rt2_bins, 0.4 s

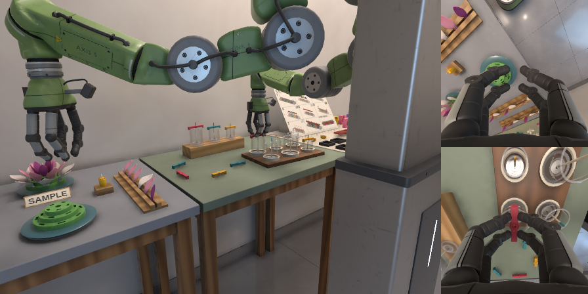R 518 -211 908, 0 1 -100, -100 6 0, 7, tips 18 -11 147, 18 12 147, -18 11 147, -18 -13 146. L 319 514 1007, 0 0 -100, -80 60 0, 16, tips 18 16 146, 18 -16 146, -18 -16 146, -18 16 146. Base. Camera -314 540 1149, 80 -54 -26, -56 -82 -4

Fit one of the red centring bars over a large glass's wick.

0 128 128 128 128 128 128 227 128 123 129 128 135 130 128 135 129 128 122 129 128 128 128 128 128 128 223 128 128 128 128 128 128 128 128 128 128 128 128 128 128 128
